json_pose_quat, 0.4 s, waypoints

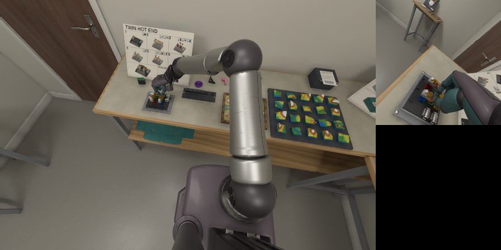R 543 394 95, 0 4 -100, 5 100 4, 0, tips 15 38 124, 18 50 125, 6 44 68, -10 41 61, -21 40 55. Base. Camera 5 163 790, 46 6 -88, 14 -99 0
{"arm": {"position": [0.543, 0.394, 0.095], "rotation": [0.002, -0.024, -0.999, -0.022], "gripper": 0.000, "thumb": [0.015, 0.038, 0.124], "index": [0.018, 0.050, 0.125], "middle": [0.006, 0.044, 0.068], "ring": [-0.010, 0.041, 0.061], "little": [-0.021, 0.040, 0.055]}, "base": [0.000, 0.000, 0.000]}

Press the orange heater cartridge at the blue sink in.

{"arm": {"position": [0.542, 0.395, 0.099], "rotation": [-0.003, -0.022, -1.000, -0.018], "thumb": [0.015, 0.042, 0.123], "index": [0.017, 0.048, 0.124], "middle": [0.006, 0.044, 0.069], "ring": [-0.010, 0.041, 0.060]}}
